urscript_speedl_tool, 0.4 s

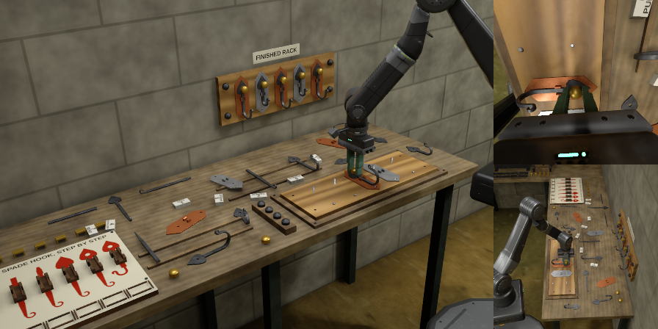R 301 726 1444, 0 100 0, -55 0 84, 24. Base. Camera 1572, -2 43 90, 100 5 0

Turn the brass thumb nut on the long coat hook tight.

speedl(in_tool([0.000, -0.002, 0.000, -0.02, -0.01, 1.16]), a=5)
rq_move(165)
set_base([0.000, 0.000, 0.000])
